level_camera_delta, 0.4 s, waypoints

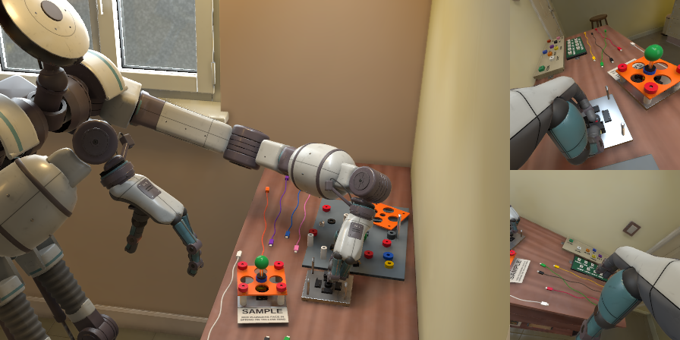R -170 740 1108, 0 100 0, 92 0 -40, 119, tips 21 -14 152, 30 130 154, 6 130 155. L 206 1027 1444, -27 96 11, 12 -8 99, 3, tips 24 -40 134, 27 -70 136, 9 -56 79. Base. Camera 1059, 0 45 89, 100 -1 0

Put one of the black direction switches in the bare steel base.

R500500500 L500506500500500500497t501495498i501503498m500501500 B500500500
